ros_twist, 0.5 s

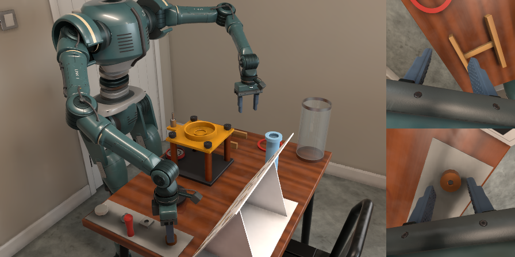R 530 -402 47, 0 0 -100, 61 -79 0, 50. L 469 280 152, 0 1 -100, -66 -75 -1, 58. Base. Camera 1029 -1023 818, -48 74 -47, 85 53 -4

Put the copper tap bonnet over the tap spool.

right_twist: {linear: {x: 0.000, y: -0.001, z: -0.052}, angular: {x: 0.00, y: 0.00, z: -0.27}}
right_gripper: {position: 0.050}
left_twist: {linear: {x: 0.000, y: 0.000, z: 0.000}, angular: {x: 0.00, y: 0.00, z: 0.00}}
left_gripper: {position: 0.058}
cmd_vel: {linear: {x: 0.000, y: 0.000}, angular: {z: 0.000}}
